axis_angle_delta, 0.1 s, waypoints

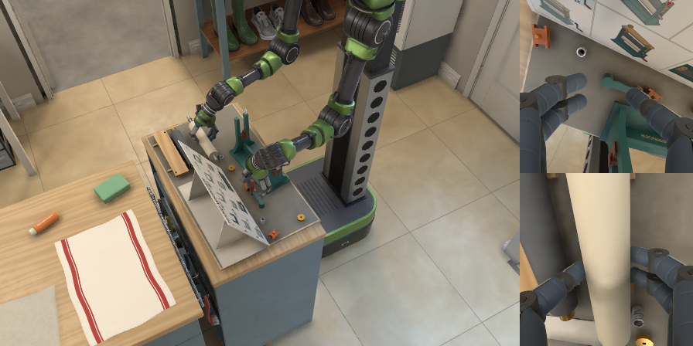R 597 -98 923, 19 1 -98, -98 -3 -19, 37, tips 0 -26 144, 12 28 146, -12 28 146. L 550 308 1026, 7 4 -100, 35 -94 -1, 38, tips 0 28 146, 12 -27 147, -12 -27 147. Base. Camera 1028 1337 2571, -27 -55 -79, -89 46 -2

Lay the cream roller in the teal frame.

right position: -0.8 4.5 6.7; rotation: -0.13 -0.99 0.07 0.9; gripper: 2.3; thumb: 0.0 2.9 -1.3; index: 0.0 -2.6 -0.9; middle: 0.0 -2.4 -0.8
left position: 0.0 0.1 0.1; gripper: 3.8; thumb: 0.0 0.0 0.0; index: 0.0 0.0 0.0; middle: 0.0 0.0 0.0
base: 0.0 0.0 0.0
